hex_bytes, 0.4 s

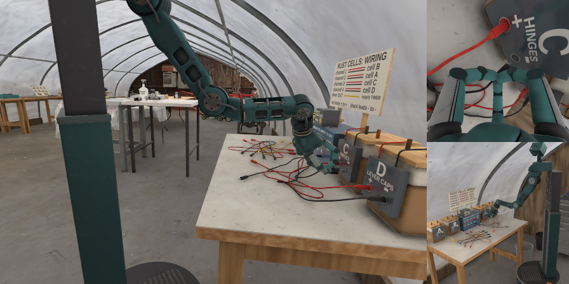R 393 260 662, 63 74 -22, 26 -47 -84, 1, tips 0 -10 138, 6 3 134, -9 5 138. Base. Camera 327, 1 25 97, 100 -2 0

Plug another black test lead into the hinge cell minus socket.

875839866800800800FFF800800800800800800800800800800800800
